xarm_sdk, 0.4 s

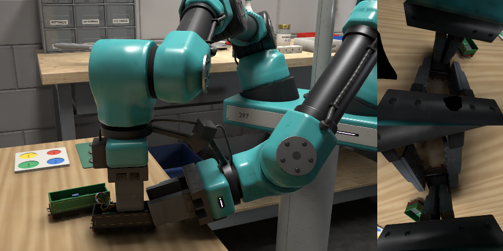R 834 -3 47, 1 0 -100, 75 67 0, 5. L 808 27 37, 65 -71 -26, -74 -68 0, 34. Camera 1228 369 329, -79 -54 -30, -56 83 0
right.set_servo_cartesian([833.9, -3.3, 46.6, 179.7, 0.2, 131.7])
right.set_gripper_position(44)
left.set_servo_cartesian([807.9, 27.1, 36.7, 180.0, -75.1, -47.4])
left.set_gripper_position(305)

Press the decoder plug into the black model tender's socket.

right.set_servo_cartesian([833.4, -3.4, 39.8, 179.7, 0.2, 131.7])
right.set_gripper_position(0)
left.set_servo_cartesian([807.9, 27.1, 36.2, 179.9, -75.0, -47.4])
left.set_gripper_position(253)
